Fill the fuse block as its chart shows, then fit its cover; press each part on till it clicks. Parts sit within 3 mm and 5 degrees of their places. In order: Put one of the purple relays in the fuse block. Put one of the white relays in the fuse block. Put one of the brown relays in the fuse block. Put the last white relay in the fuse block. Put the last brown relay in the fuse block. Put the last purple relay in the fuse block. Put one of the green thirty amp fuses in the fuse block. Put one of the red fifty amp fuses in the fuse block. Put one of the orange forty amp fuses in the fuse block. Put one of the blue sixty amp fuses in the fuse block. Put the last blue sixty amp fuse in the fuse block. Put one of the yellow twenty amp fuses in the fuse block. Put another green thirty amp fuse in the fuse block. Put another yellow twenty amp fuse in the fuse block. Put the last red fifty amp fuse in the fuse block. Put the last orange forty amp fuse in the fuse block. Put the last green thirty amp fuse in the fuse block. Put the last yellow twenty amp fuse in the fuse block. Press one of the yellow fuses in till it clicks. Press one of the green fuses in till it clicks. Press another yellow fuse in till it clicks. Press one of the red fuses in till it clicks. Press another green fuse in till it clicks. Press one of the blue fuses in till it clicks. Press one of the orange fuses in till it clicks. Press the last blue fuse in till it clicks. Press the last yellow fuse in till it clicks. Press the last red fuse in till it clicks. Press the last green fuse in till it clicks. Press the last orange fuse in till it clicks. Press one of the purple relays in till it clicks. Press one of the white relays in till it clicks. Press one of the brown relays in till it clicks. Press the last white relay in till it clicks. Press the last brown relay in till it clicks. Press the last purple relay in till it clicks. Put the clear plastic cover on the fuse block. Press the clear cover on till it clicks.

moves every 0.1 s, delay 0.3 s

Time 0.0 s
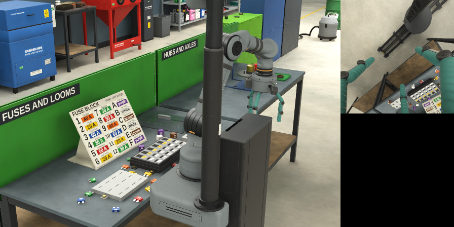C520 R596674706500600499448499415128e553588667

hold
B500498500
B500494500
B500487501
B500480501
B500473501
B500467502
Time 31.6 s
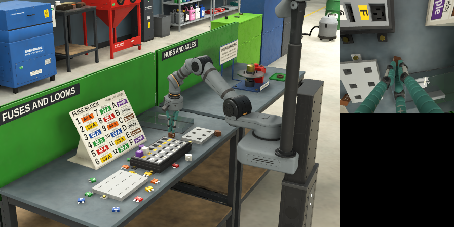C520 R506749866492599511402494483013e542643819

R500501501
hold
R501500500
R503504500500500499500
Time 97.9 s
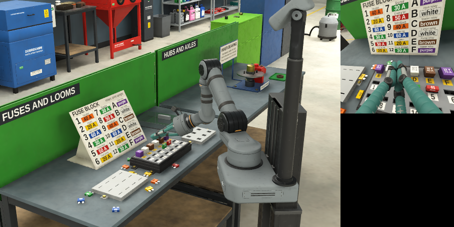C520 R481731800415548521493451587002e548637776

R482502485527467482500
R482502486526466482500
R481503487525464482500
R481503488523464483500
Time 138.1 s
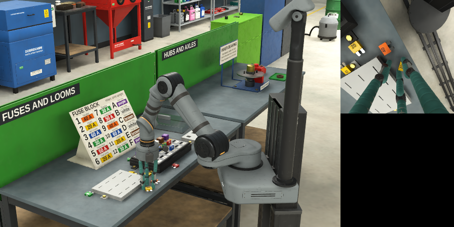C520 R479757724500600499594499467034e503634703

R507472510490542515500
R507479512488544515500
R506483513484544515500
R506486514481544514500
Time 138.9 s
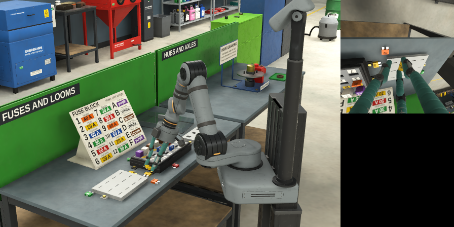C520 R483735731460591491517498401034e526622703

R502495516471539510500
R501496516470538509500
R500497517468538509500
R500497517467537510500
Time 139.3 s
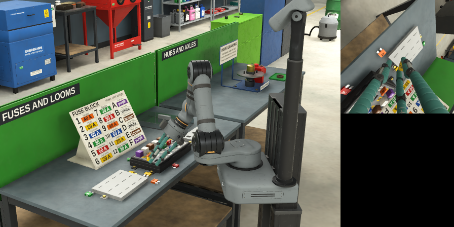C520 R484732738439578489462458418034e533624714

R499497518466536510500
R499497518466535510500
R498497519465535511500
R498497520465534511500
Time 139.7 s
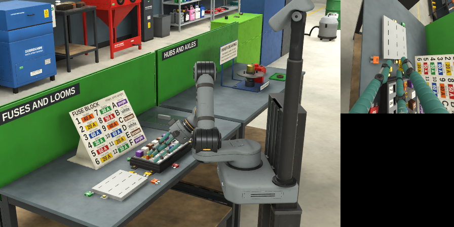C520 R484731746424564493438424478034e539628726

R498497521464533513500
R498497522464532515500
R499497523465530516500
R499498524465529518500
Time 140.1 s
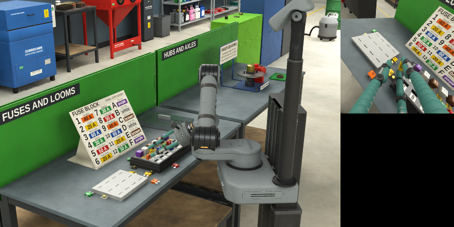C520 R483729754414550505458423549034e544634737

R500499524465528520500
R501499525465526522500
R502500526466524525500
R502502527467522527500
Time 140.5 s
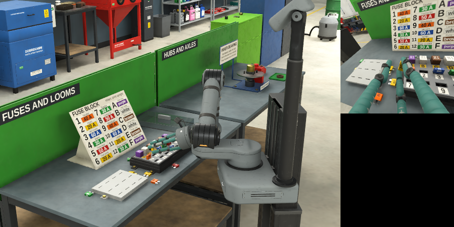C520 R483728765409535523507459591034e549642747

R503505530469520528500
R504509531472516527500
R503516524481510520500
R502520516490505511500
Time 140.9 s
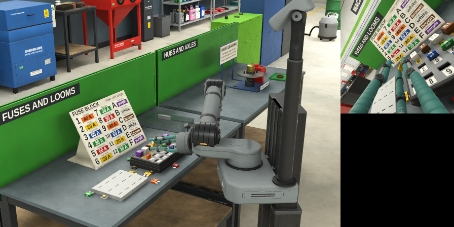C520 R483728777410516541544519588034e552657758

R501513507496503504500
R500504502
Re497494481
Re498495481
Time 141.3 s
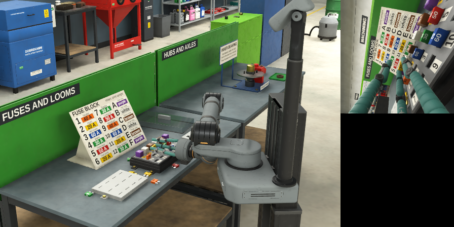C520 R485735786414505550545551573034e552674766

Re498496481
Re497497481
R500501500
R501504500498500502500
R501508500497500503500
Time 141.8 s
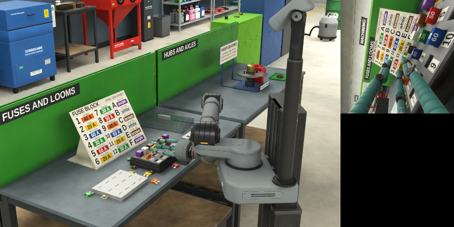C520 R485736786414506551546551572034e551675766

R501510500498500503500
R500510500
R501510500
R501510499
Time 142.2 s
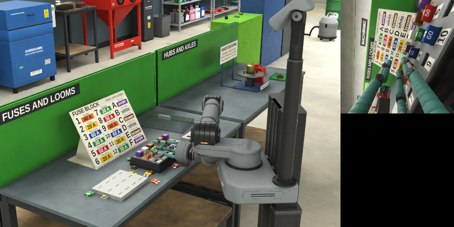C520 R485738786414504551545554571034e551678766

R501506499
hold
hold
R501502499500500499510
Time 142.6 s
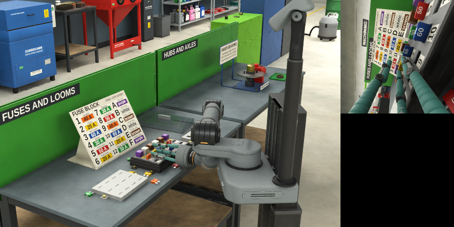C520 R485742786414503551544555571034e552683767

R501502499500500499505
hold
hold
R500498500
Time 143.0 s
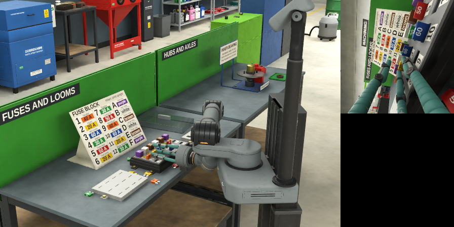C520 R485742786414503551544554571039e552684767

R500493501
R500487501
R500483500
R497483497499499499500
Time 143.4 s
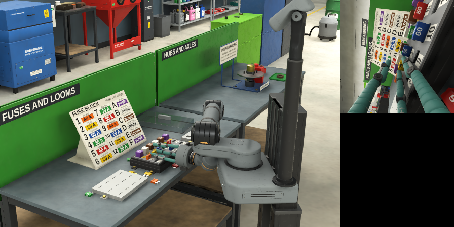C520 R485742786414504551544554571039e552684767

R481487481497492494500
R464491464496485489506
R458494459497477485500e465449489
R460497461498472483500
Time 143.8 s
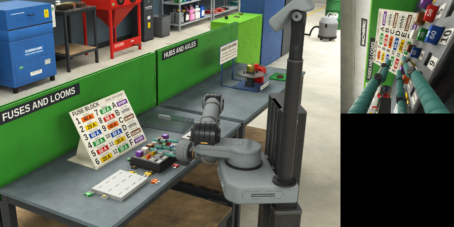C520 R484735785413506550545555571039e552676766

R464498464501469482500
R464499464504468483500
R462500460509468483500
R460500456514468483500
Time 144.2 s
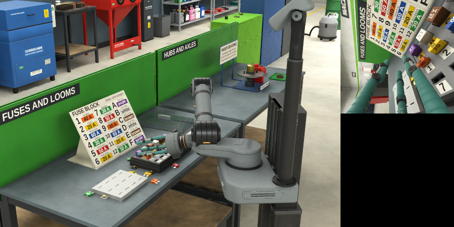C520 R467733767405528516529549582045e538656763

R458500453518469483500
R458501453521471482500
R460501454522476480500
R463501458522481480500
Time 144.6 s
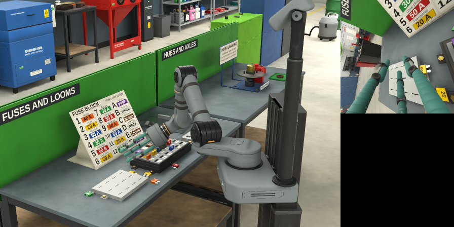C520 R450733750418553478495531595045e520639751

R468501464519486482500
R472502470516490483500
R474503473513492484500
R475505474512494483500
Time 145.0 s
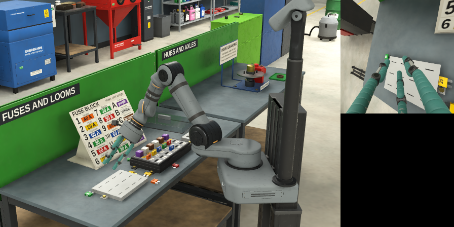C520 R434734731447581475466506594045e503629727

R477508474512495482500
R479511477510496483500
R482515482508498486500
R483516484506498488500
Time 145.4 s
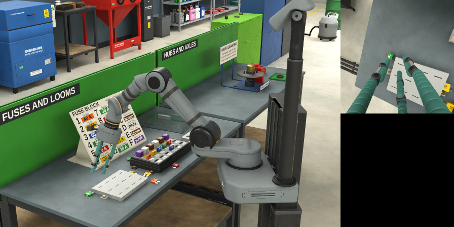C520 R423735719472595488455498589045e492632712

R484517484505498489500
R487521487503499492500
R492523493502500496500
R496514498
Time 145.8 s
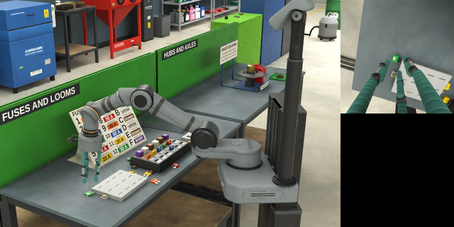C520 R415741711494600498451499587045e476647702

hold
hold
hold
hold
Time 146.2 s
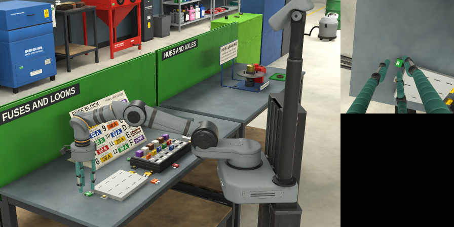C520 R412749708500600501451499587045e469662699

R500501500
R501505497500501499500
R502511494
R501515494500501499500
R501516496
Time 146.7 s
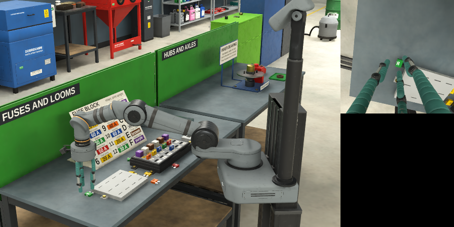C520 R412749708499600501451499587045e469662699

R500513499
R500509499500501500460
R500506500500501500460
R500504500500500500460
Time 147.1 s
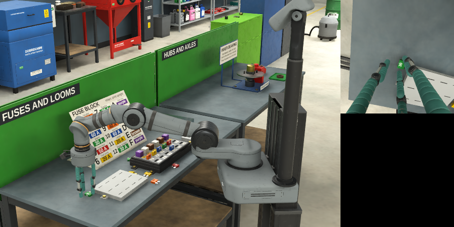C520 R413754706501600501452500588045e468665697

R500502501500500500461
hold
hold
R501488501
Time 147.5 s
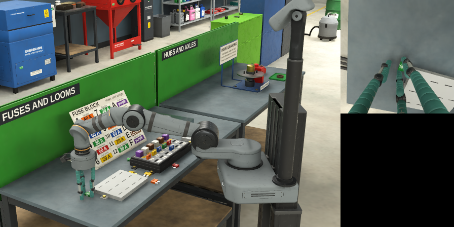C520 R413757705501600501452500588035e468667697

R501475501500500501500
R505468504498500506500e516460500
R510468508496501510500e525450500
R513468510495502512500
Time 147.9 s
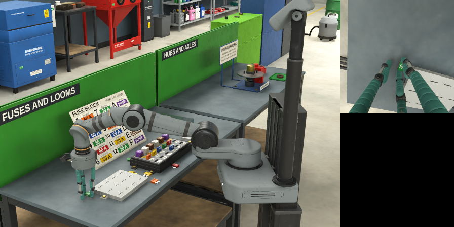C520 R413755706501600501453500588034e468665697

R516471512493502514500
R522476518490504518500
R527480524487506520500
R530486527486508519500
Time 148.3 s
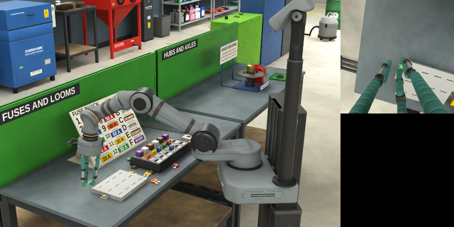C520 R416742708487599496454498589034e478646698

R530491527485509518500
R532495529483511518500
R536496533480514519500
R540497538479520520500
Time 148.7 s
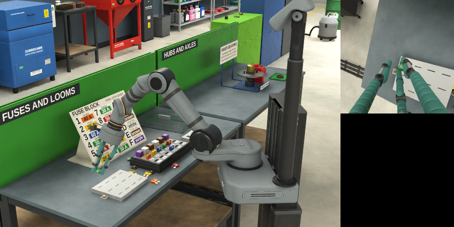C520 R427733717459589482462501592034e496630707

R543498542479525520500
R544499541481527519500
R544500539484529517500e545528541
R543501536488531516500
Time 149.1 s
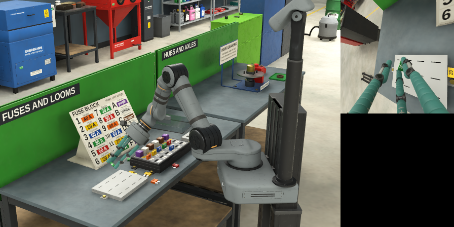C520 R442731731430567473481520596034e510631725

R541501533493531516500
R539501532497531516500
R538502531501530517500
R539504532504526516500
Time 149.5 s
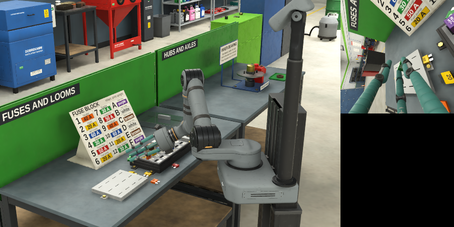C520 R461730748408540496515542590034e529642744

R541506533505521515500
R533510528505514510500
R521514517503506505500
R509511508
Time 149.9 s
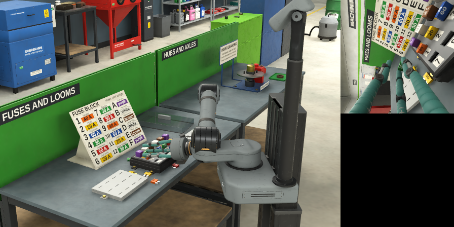C520 R478731762409516538540550577034e547662749

R502505503500501500500
hold
R499500499
hold
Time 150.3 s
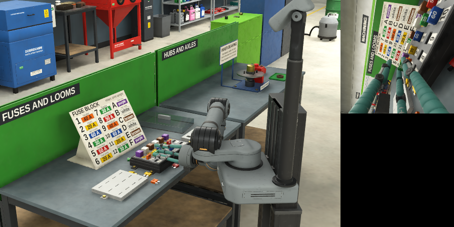C520 R488736770413504549545551574034e557676750

hold
R500504499
R500509499500501501500
R500510500
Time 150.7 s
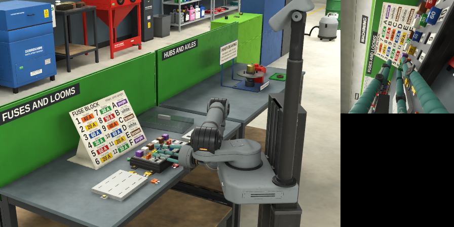C520 R488736770414505550546551573034e556676750

R500510500
R501510499
R501510499
R501506500
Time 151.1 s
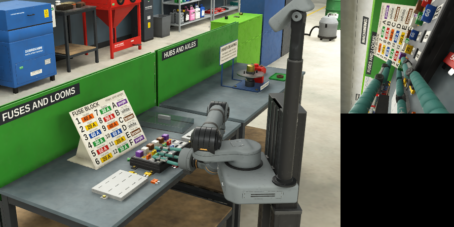C520 R488739770414504551546551573034e556680750

hold
hold
R500502500499500499510
R500502500499500499506
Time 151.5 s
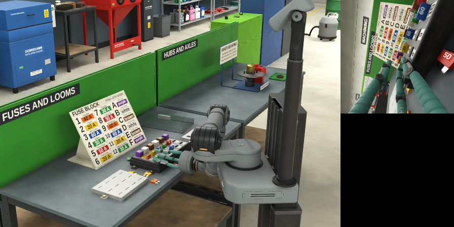C520 R488742770414503551545551573034e557684750

hold
hold
R500496500
R500490500
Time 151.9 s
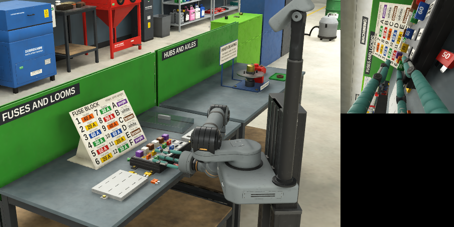C520 R488743770414504551546551573040e557684750

R500485500
R501483500
R498484498507495492500
R493489494519486477500e495453490
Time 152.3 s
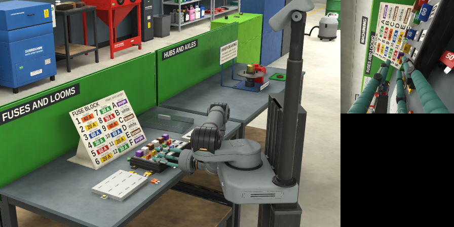C520 R488740770414505551546551573040e557681750

R490494491527480469460
R490496490530476469500
R490498490530474473500
R492500491530472476500
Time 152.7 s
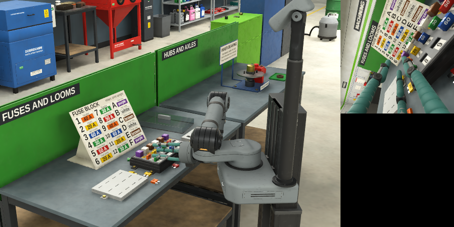C520 R487734768410516541544526586040e556668748

R492501490531470478500
R493502490532469481500
R494503490532468483500
R495503491533467485500
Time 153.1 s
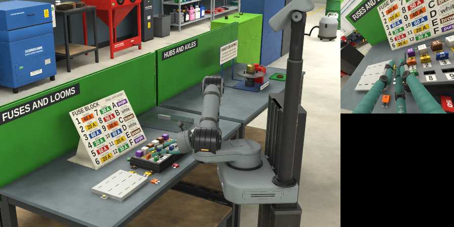C520 R483733764409539517506472596014e549649742

R494503492533466486500
R495504493532466486500
R495505494532464487500
R495506495531464487500
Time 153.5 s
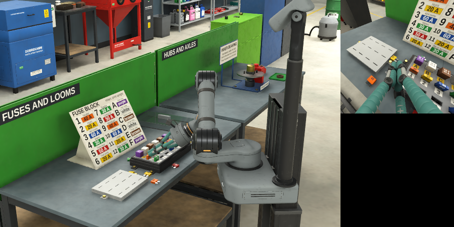C520 R480735760418557498454436561002e541641736

R495507496530463487500
R496508497529463486500
R496508498527462486500
R496508499524462485500
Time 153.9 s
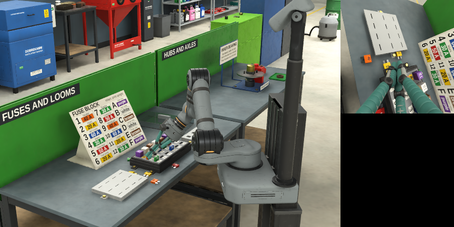C520 R478737757435575489425434493002e532636729

R496508500522461483500
R496509501520461482500
R496510502516461481500
R496510502512462481500
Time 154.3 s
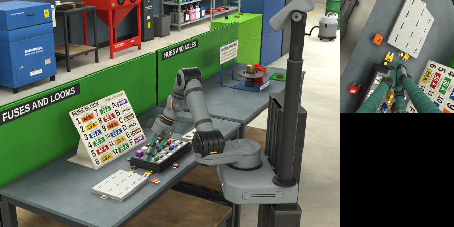C520 R477741757460591491437465431002e523634723

R497511502508467483500
R498514502505476487500
R499511501503486492500
R500506501
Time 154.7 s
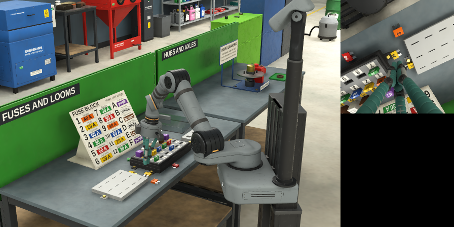C520 R475745758490599497483496402002e510635721

R500501500500499499500
hold
R500500500
R502503496
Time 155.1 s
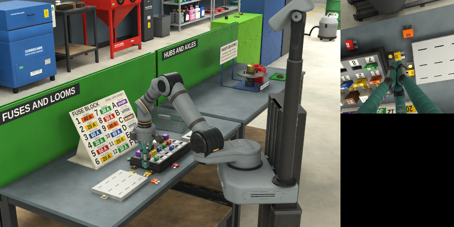C520 R475749758501600500501500400002e503639721

R505508491500498500500
R506512489
R505516491500498500500
R502515495
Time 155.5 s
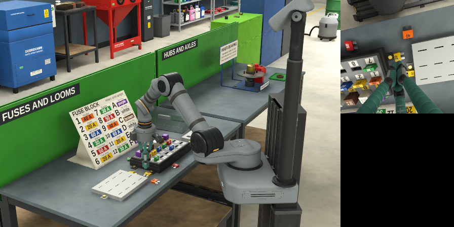C520 R475750757501600500501500400002e503639721

R501510499
R503505498500504500500
R506504496500512500500
R511504493499522500500e507502494
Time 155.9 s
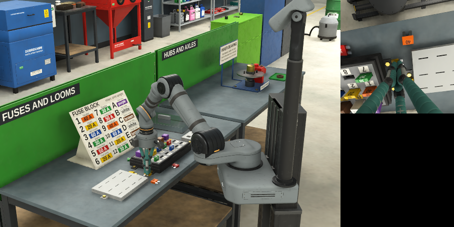C520 R477756754501600500504500400002e503641720

R518504489499534500500
R522504486499541500500
R498500502500500500500
R498500502500501500500
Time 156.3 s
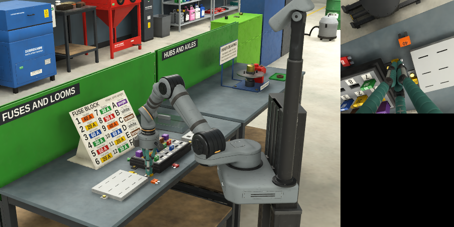C520 R480755753500600500481500402002e504641719

R499500501
hold
hold
R500493501500500500540
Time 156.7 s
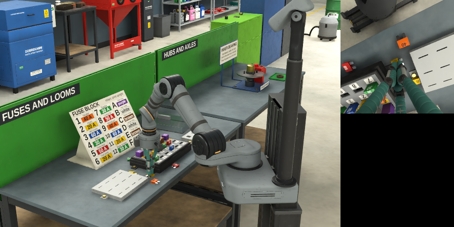C520 R480755752500600500478500402002e505641718

R500485500500500500540
R500482500500500500540
R500484500500500500536
R500490500
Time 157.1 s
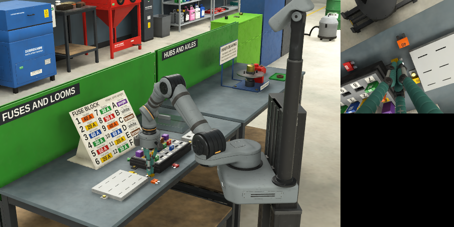C520 R480753753500600500478500402006e505640718

hold
R500500500
hold
hold
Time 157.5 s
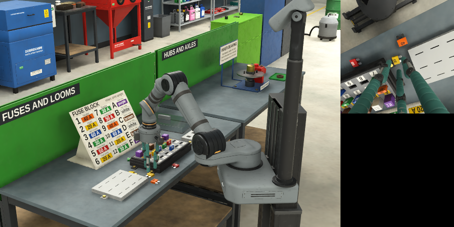C520 R480748752500600500478500402039e507636716

hold
hold
hold
R500500499
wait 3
R500500500500500500460
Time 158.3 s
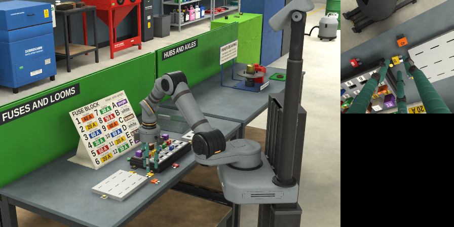C520 R480748752500600500478500402045e507636716

R500500500500500500460
R500500500500500500460
R500500500500500500461
hold
hold
